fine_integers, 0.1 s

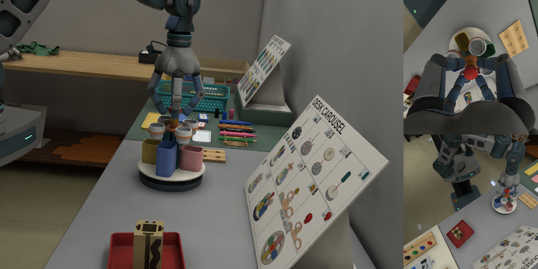R 510 231 194, 0 0 -100, 94 35 0, 40, tips 0 -29 157, 30 0 157, 0 30 157, -30 0 157. Camera 808 -699 470, -22 92 -33, 96 26 8
51010,23055,19386,-17908,-25806,-75,3988,0,-2929,15695,2971,0,15722,0,2959,15692,-2953,0,15716

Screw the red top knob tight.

51007,23032,19380,-10486,-29594,-72,3979,0,-2891,15694,2938,0,15712,0,2927,15683,-2930,0,15709
